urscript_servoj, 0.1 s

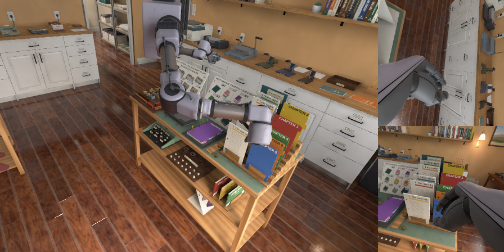R joints 5 65 81 117 -78 -41, 420 -480 307, -19 49 -85, 81 56 15, 13, tips 15 33 125, 22 61 125, 5 61 125, -11 40 66, -27 37 59. L joints -28 47 129 -12 -78 -153, 403 513 354, 94 30 -19, 33 -57 75, 13, tips 15 -33 125, 22 -61 125, 5 -60 126, -11 -40 66, -27 -38 59. Torso joints 628. Base. Camera 104 -1233 867, 5 82 -56, 100 -1 8
servoj([0.0874, 1.1314, 1.4072, 2.0399, -1.3531, -0.7077]) # right
rq_move(220) # right
set_thumb([0.015, 0.033, 0.125]) # right
set_index([0.022, 0.061, 0.125]) # right
set_middle([0.005, 0.061, 0.125]) # right
set_ring([-0.011, 0.040, 0.066]) # right
set_little([-0.027, 0.037, 0.059]) # right
servoj([-0.4850, 0.8123, 2.2542, -0.2069, -1.3632, -2.6780]) # left
rq_move(221) # left
set_thumb([0.015, -0.033, 0.125]) # left
set_index([0.022, -0.061, 0.125]) # left
set_middle([0.005, -0.060, 0.126]) # left
set_ring([-0.011, -0.040, 0.066]) # left
set_little([-0.027, -0.038, 0.059]) # left
set_torso([0.628])
set_base([0.000, 0.000, 0.0000])

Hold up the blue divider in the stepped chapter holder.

servoj([0.0810, 1.1367, 1.4086, 2.0467, -1.3467, -0.7113]) # right
set_thumb([0.015, 0.032, 0.125]) # right
set_little([-0.027, 0.037, 0.060]) # right
servoj([-0.4847, 0.8071, 2.2548, -0.2103, -1.3654, -2.6807]) # left
set_index([0.021, -0.060, 0.125]) # left
set_ring([-0.012, -0.040, 0.065]) # left
set_base([0.006, 0.002, 0.0280])
